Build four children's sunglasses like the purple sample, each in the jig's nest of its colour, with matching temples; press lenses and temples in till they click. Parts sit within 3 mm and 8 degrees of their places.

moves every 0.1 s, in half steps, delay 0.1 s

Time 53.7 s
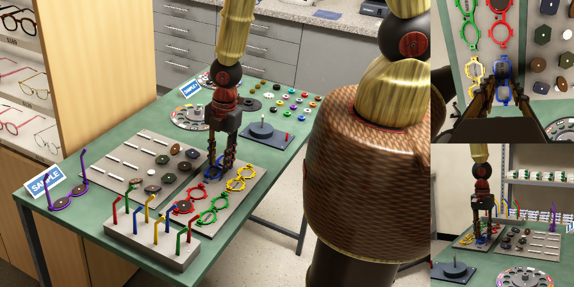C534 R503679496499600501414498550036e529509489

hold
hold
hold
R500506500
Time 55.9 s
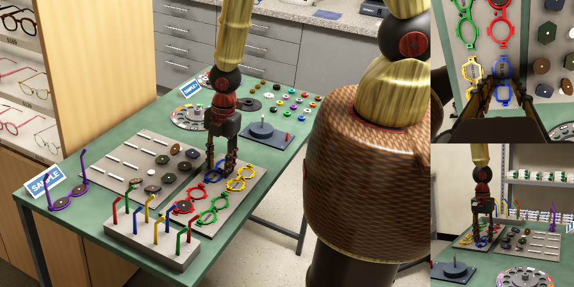C534 R504683496499600501413499550046e527512490

hold
hold
hold
hold
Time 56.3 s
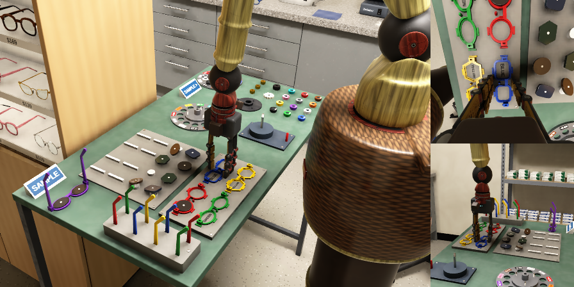C534 R504683496499600501413499550045e527512490

hold
R503482500
R497466502
R471458505
R442464508499502498508
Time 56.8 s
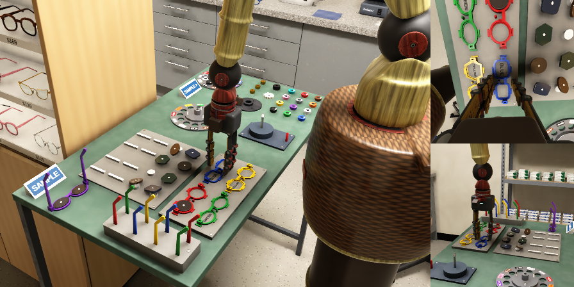C534 R502678497499600501414499550045e529508489

R415478512
R406490513
R419498513
R441500509
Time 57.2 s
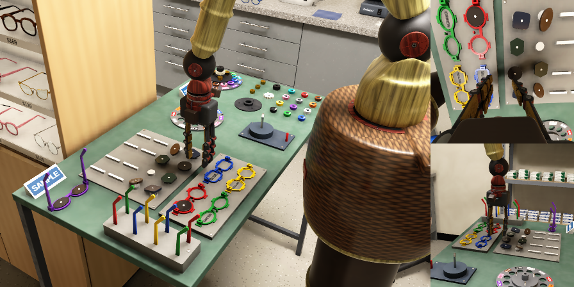C534 R484676499500600500414500551053e524511489

R465502505
R482504504
hold
R500500500500500500500
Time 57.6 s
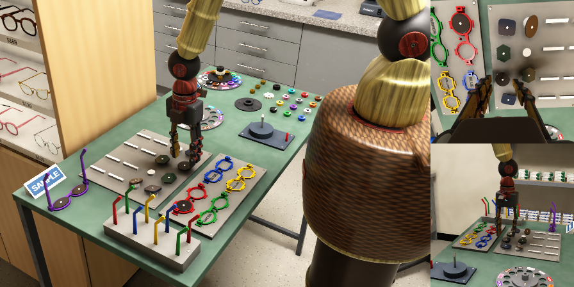C534 R478677500500600500414500551053e522513489

hold
hold
R501508502
R501520502
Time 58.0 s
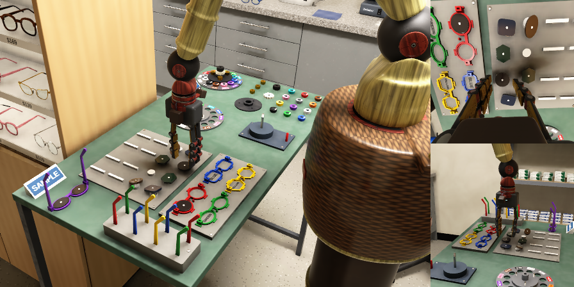C534 R478678500500600500414500551053e521514489

R503524500
R500516500500500500484
R503508500
R503502500
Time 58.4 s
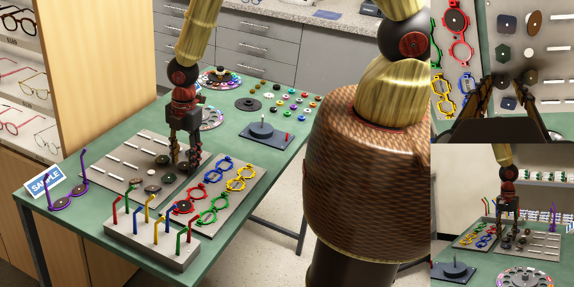C534 R478682500501600500414501551053e519517490

R503500500
hold
hold
hold
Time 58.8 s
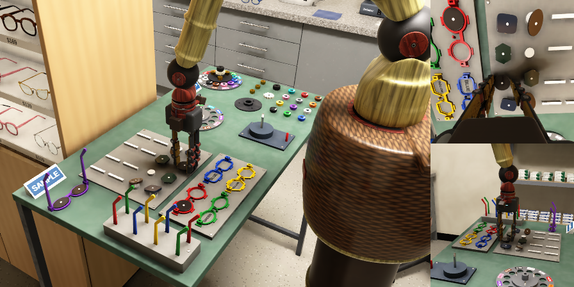C534 R478682500501600500414501551040e519518490

hold
R503496500500500500496
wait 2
R503480498
R506466488
R516466456499500498500
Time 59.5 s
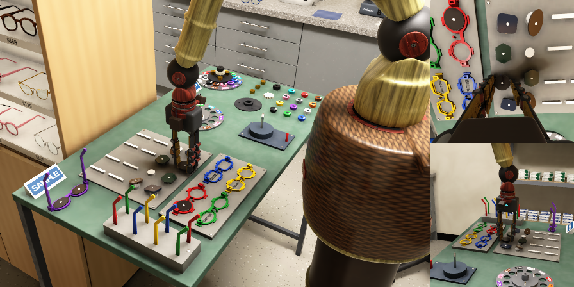C534 R478680500501600500414500551040e521515489

R530480425498500497500
R537492402498500494500
R536496397
R533500413496500495500
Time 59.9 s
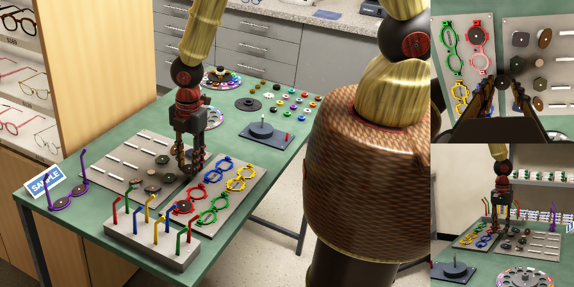C534 R484677484503600500414503551040e522511477

R527502435496500495500
R517506464
R508508484496500498500
R503506495
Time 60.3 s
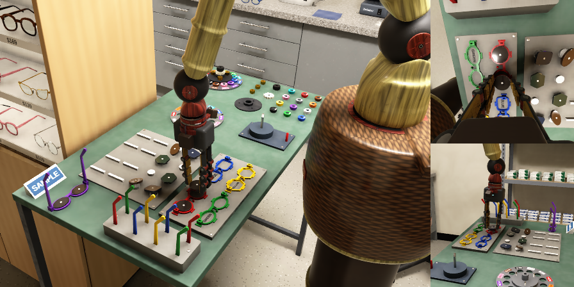C534 R488678471506600499414506551040e522512472

hold
hold
hold
hold
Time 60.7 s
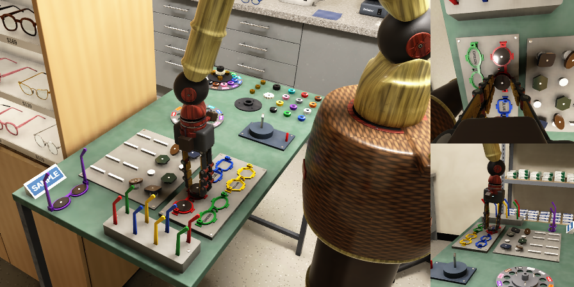C534 R488679471506600497414507551040e522512472

R502498503
R501498504
hold
R502496503
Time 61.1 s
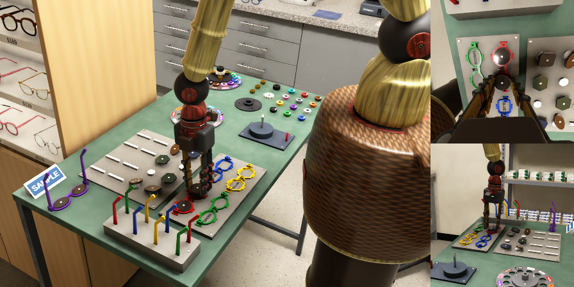C534 R488679471506600497414507551040e522512472

hold
hold
R501504502
R501512502
R503514500
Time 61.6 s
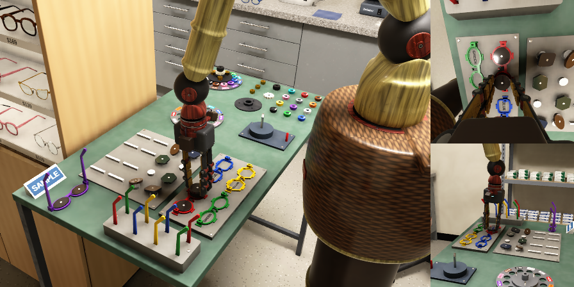C534 R488680471506600497414507551040e521514472

R503508500
R501500502
R501500504
R501500504504500505500
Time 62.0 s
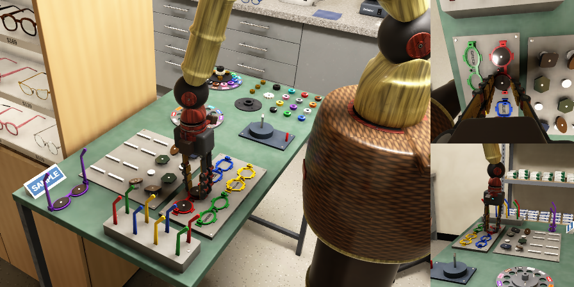C534 R488682471506600497414506551040e520514472

R503502500506500511510
R504500499505500509507
hold
hold
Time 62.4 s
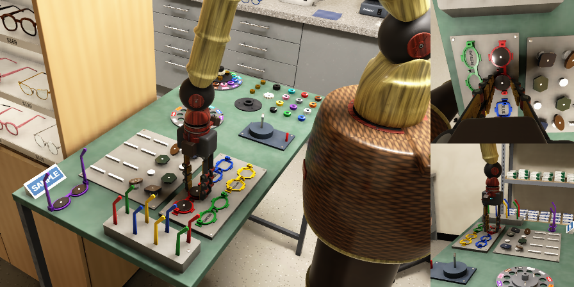C534 R488682471501600500414500551040e521514471

hold
R501498502
hold
R503490500
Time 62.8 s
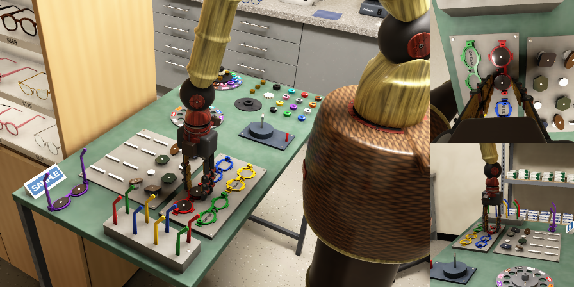C534 R488682471501600500414501551047e521514471

R503482500498500501481
hold
hold
hold
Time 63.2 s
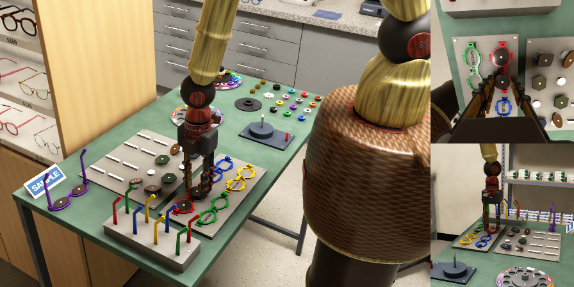C534 R488680471500600500414500551033e522512471

R501496502
hold
hold
hold
R502504503
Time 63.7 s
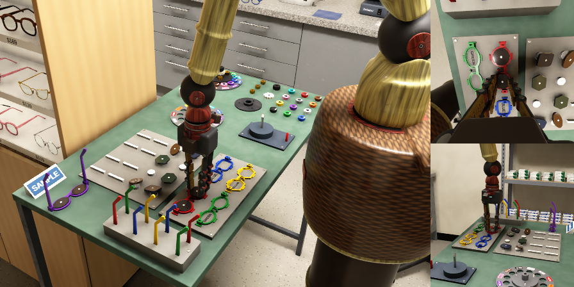C534 R488680471500600500414501551028e523512471

R502514503
R502522503
R501528502
R503528500
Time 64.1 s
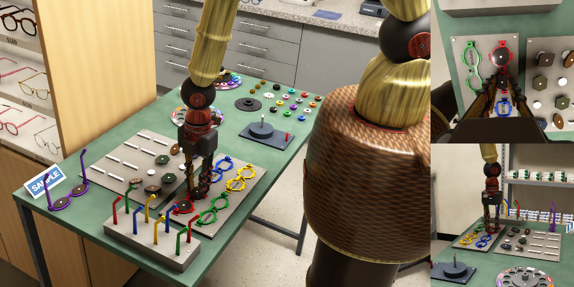C534 R488681471500600500414500551029e521514471

hold
R504516502
R504504502
R504500502501498502497
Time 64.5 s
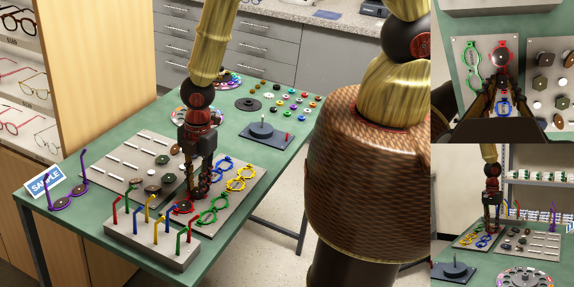C534 R488681471501600500414501551028e521514471

R504500502501498502496
R504500502501500502509
R504500502500500500490
hold
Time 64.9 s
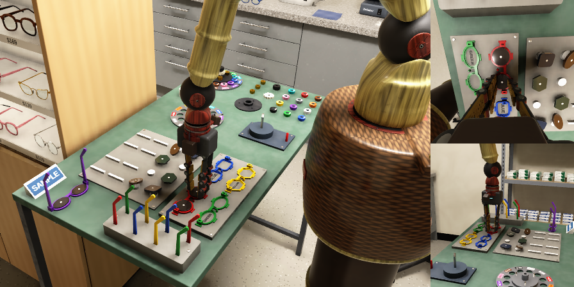C534 R488681471500600500414500550025e522513471

R504500502500500500505
hold
hold
R503500500500500500505
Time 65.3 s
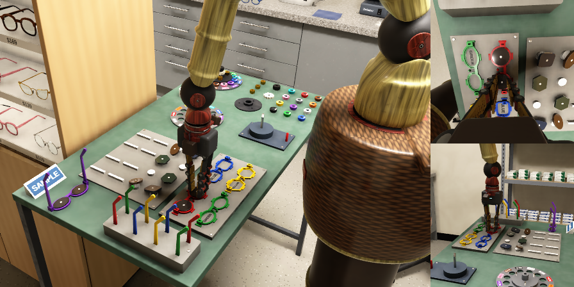C534 R488681471500600500414500550026e522513471

hold
hold
R502486503
R497472505
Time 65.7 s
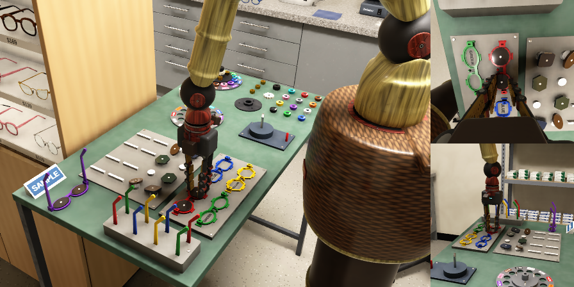C534 R488681471501600500414500550028e522513471

R475464520
R455470536498500501519
R437484550
R428494554
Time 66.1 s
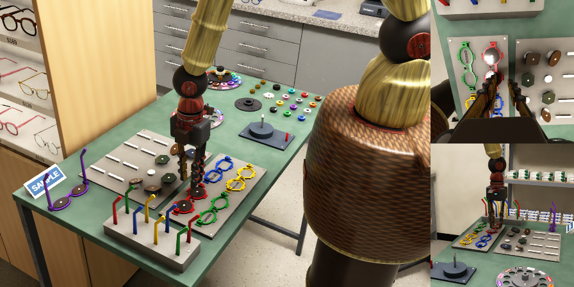C534 R480675477500600500414500550028e522511475

R436500545
R453500535
R473502521
R487502513
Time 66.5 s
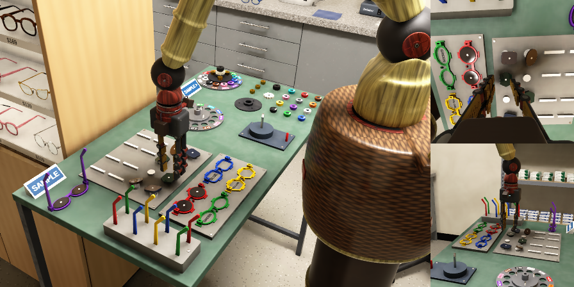C534 R469676485501600499414501550047e518515479

R497502505
hold
hold
R501496502
R501498502
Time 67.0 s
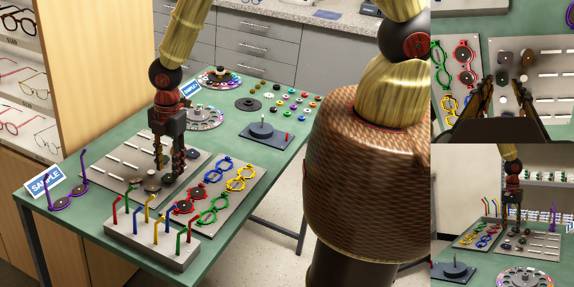C534 R468677485500600500414500550047e518515480

R501508502
R501520502
R501522502
R504518502500500500484
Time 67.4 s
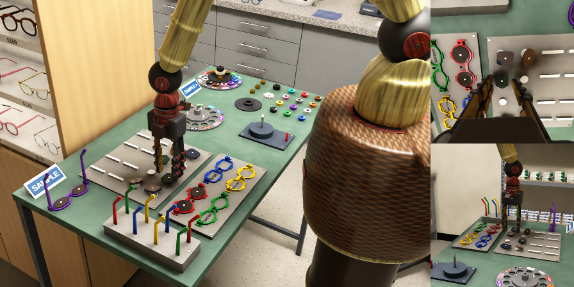C534 R468680485500600500414500550047e516518480

R504508502
R504504502
hold
hold
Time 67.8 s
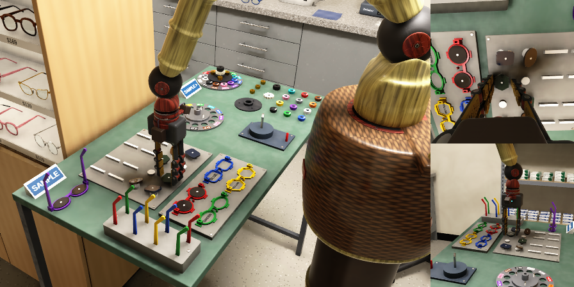C534 R468682485500600500414500550037e515520480

hold
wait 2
R503498500500500500494
hold
hold
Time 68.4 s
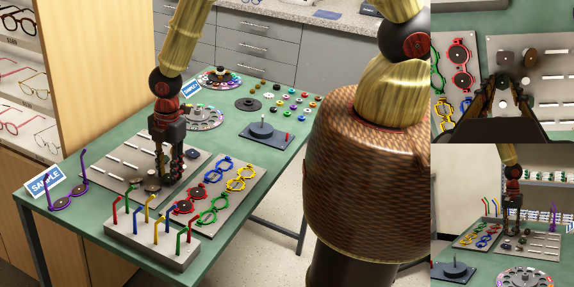C534 R468682485500600500414500550035e515520480

R504482502
R511468501499500498500
R539466497
R572476494498500497500
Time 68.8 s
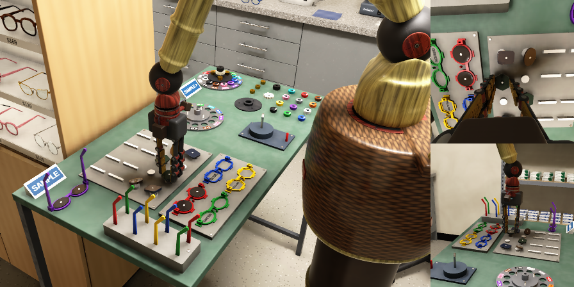C534 R471678485501600500414501550035e518515480

R593488492498500497500
R599494493499500496500
R602498493499500496500
R601498492498500497500
